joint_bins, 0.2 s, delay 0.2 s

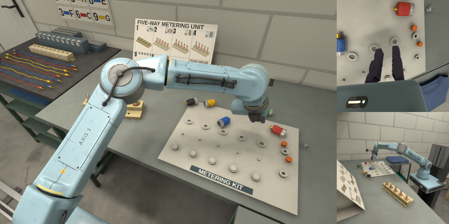R joints 0 61 -72 76 50 66 91, 628 -390 122, 29 -35 -89, -8 -94 34, 19. Torso joints 446. Base. Camera 118 -313 599, 63 33 -70, 42 -91 -5

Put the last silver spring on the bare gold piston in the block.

146 139 124 106 138 132 169 68 128 128 128 128
